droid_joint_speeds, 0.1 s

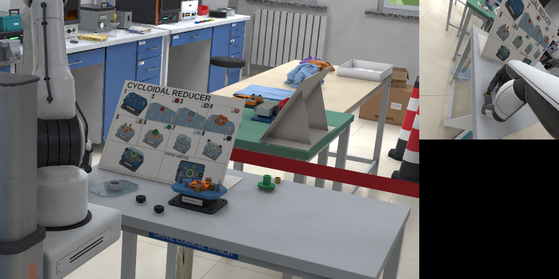R joints -45 19 129 -75 48 115, 474 234 860, 0 -1 -100, 86 -51 0, 2, tips 24 48 155, 26 82 157, 9 61 105, -15 58 94, -31 56 84. Torso joints 536. Base. Camera -1169 -852 1565, 89 36 -27, 39 -92 7

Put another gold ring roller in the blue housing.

[0.00, 0.00, 0.00, 0.00, 0.00, 0.00, 1.00, -0.001, -0.032, -0.008, -0.008, 0.020, -0.007, 0.000, 0.000, 0.000, 0.000, 0.000, 0.000, 0.000, 0.000, 0.000, 0.000, 0.000, 0.000, 0.00]
